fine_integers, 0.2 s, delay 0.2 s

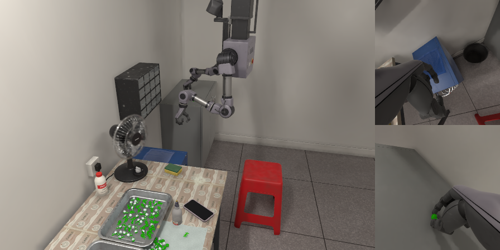R 612 -453 816, -1 0 -100, 92 40 0, 3, tips 14 32 124, 21 57 126, 5 44 65, -12 41 58, -27 39 53. L 303 328 872, -46 -7 -88, -82 -34 46, 18, tips 16 -24 108, 23 -69 110, 5 -44 74, -11 -40 66, -27 -38 60. Base. Camera -450 2049 1797, 35 -82 -45, -92 -38 -2
61242,-45257,81634,-17151,-26226,-9,344,1419,3216,12426,2131,5727,12624,500,4393,6506,-1159,4143,5819,-2747,3905,5279,30310,32801,87184,22785,-15653,-4984,1795,1566,-2355,10848,2291,-6923,10995,500,-4379,7428,-1128,-3990,6645,-2703,-3757,5988,0,0,0

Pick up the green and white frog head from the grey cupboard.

61153,-45118,81959,-18146,-27739,867,0,1619,3716,12326,2031,5127,12424,500,4359,6662,-1166,4189,5920,-2760,3860,5433,30265,32796,87201,22785,-15653,-4987,1771,1524,-2354,10776,2304,-6929,10920,500,-4378,7459,-1111,-3991,6600,-2704,-3757,6009,-11,22,0
